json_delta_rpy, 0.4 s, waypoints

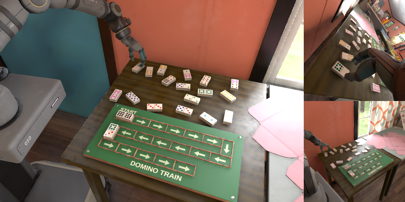R 373 438 50, 0 -1 -100, 89 -45 0, 39, tips 13 13 105, 18 66 106, 3 65 106. Base. Camera 610 -351 637, -15 69 -71, 98 20 -2

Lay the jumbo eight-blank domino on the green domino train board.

{"arm": {"position": {"x": -0.3, "y": 11.1, "z": -10.6}, "rotation": {"roll": 0.4, "pitch": -0.1, "yaw": 2.8}, "grip": 0.50, "thumb": {"thumb_x": 0.1, "thumb_y": -0.3, "thumb_z": 0.0}, "index": {"index_x": -0.1, "index_y": 0.5, "index_z": 0.2}, "middle": {"middle_x": 0.0, "middle_y": 0.1, "middle_z": 0.0}}, "base": {"forward": 0.0, "left": -0.1, "turn_left": 0.0}}
